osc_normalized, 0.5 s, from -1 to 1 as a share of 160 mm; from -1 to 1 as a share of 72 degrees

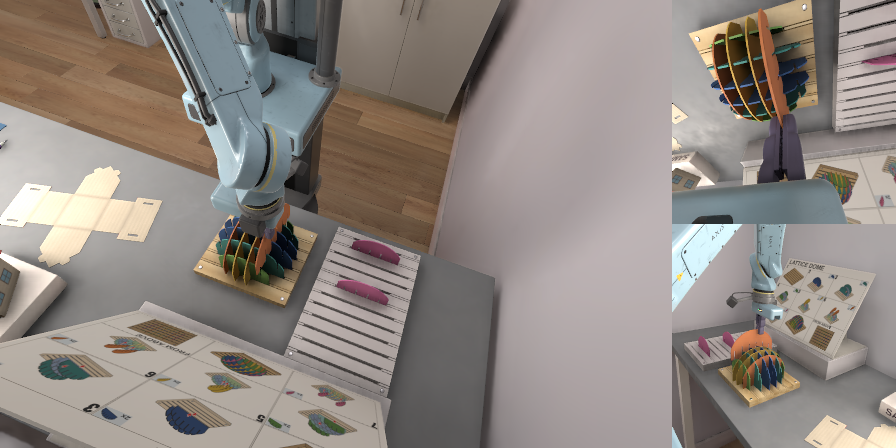R 494 280 934, -7 0 -100, 0 100 0, 1. Camera 779 448 1447, -56 -10 -82, -33 94 11

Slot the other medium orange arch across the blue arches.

[0.001, -0.003, -0.225, 0.000, 0.000, 0.000, 1.00]
